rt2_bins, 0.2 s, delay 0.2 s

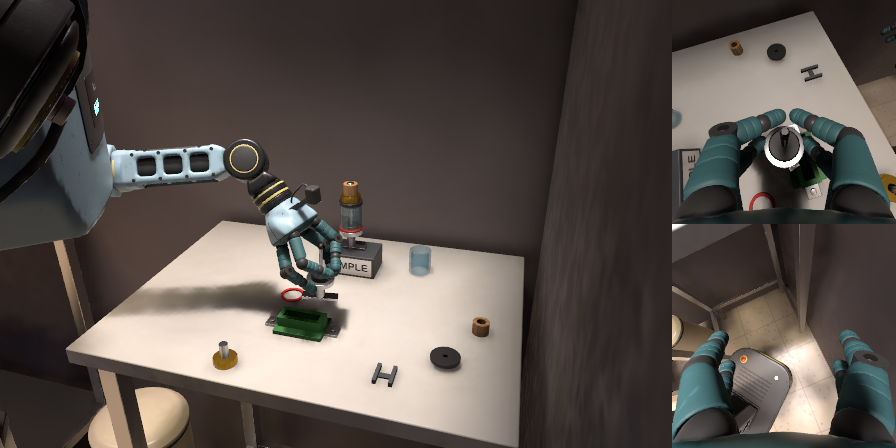R 280 -193 818, 49 38 -78, 46 -88 -14, 112, tips 19 -66 131, 19 66 131, -19 66 131, -19 -66 131. L 405 168 963, 39 -53 -75, -85 -53 -7, 3, tips 19 13 127, 19 -6 125, -19 -27 131, -19 28 131. Base. Camera 139 -546 1401, 34 84 -42, 93 -38 -2

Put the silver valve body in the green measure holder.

0 128 128 128 128 128 128 0 128 128 128 128 128 128 128 128 128 128 128 128 125 128 124 130 128 120 249 128 128 128 128 128 128 128 128 128 128 128 128 128 128 128
